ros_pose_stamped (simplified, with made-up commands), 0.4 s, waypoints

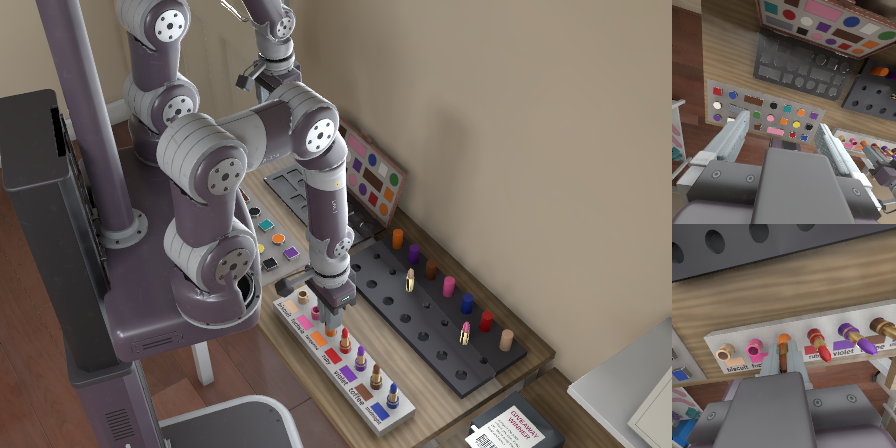R 266 -106 65, -1 0 -100, 27 -96 0, 13. L 293 275 254, 1 0 -100, 35 -94 0, 94. Base. Camera -28 -1000 1260, 23 67 -71, 94 -33 -1
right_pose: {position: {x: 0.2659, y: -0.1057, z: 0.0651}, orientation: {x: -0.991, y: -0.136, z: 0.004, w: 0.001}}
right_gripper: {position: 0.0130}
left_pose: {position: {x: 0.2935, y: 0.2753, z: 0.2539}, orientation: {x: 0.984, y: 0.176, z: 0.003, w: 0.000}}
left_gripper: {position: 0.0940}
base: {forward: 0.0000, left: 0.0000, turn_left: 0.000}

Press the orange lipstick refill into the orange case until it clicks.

right_pose: {position: {x: 0.2661, y: -0.1053, z: 0.0569}, orientation: {x: -0.991, y: -0.136, z: 0.005, w: 0.001}}
right_gripper: {position: 0.0000}
left_pose: {position: {x: 0.2935, y: 0.2752, z: 0.2537}, orientation: {x: 0.984, y: 0.176, z: 0.003, w: 0.000}}
